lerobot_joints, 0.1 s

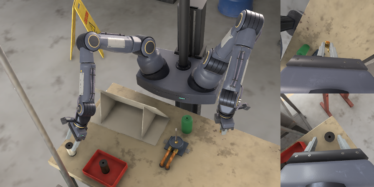R joints 20 49 16 84 -88 40 -91, 638 -363 918, 45 -35 -82, -61 -79 0, 70. L joints 8 12 -5 113 -24 53 119, 381 322 1015, 0 1 -100, 88 47 0, 15. Torso joints 569. Base. Camera 1262 407 2247, -58 -32 -75, -39 92 -9
{"right_j1.pos": 20.3, "right_j2.pos": 49.5, "right_j3.pos": 16.0, "right_j4.pos": 84.1, "right_j5.pos": -88.2, "right_j6.pos": 40.3, "right_j7.pos": -91.4, "right_grip.pos": 63, "left_j1.pos": 7.9, "left_j2.pos": 12.0, "left_j3.pos": -5.3, "left_j4.pos": 112.7, "left_j5.pos": -23.7, "left_j6.pos": 53.0, "left_j7.pos": 119.0, "left_grip.pos": 14, "t1.pos": 568.5, "forward.pos": 0.0, "left.pos": 0.0, "turn_left.pos": 0.0}

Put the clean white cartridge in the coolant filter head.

{"right_j1.pos": 20.3, "right_j2.pos": 49.5, "right_j3.pos": 16.0, "right_j4.pos": 84.1, "right_j5.pos": -88.2, "right_j6.pos": 40.4, "right_j7.pos": -91.4, "right_grip.pos": 63, "left_j1.pos": 8.2, "left_j2.pos": 11.9, "left_j3.pos": -5.3, "left_j4.pos": 112.9, "left_j5.pos": -23.3, "left_j6.pos": 52.7, "left_j7.pos": 118.5, "left_grip.pos": 0, "t1.pos": 568.5, "forward.pos": 0.1, "left.pos": 0.2, "turn_left.pos": 0.0}
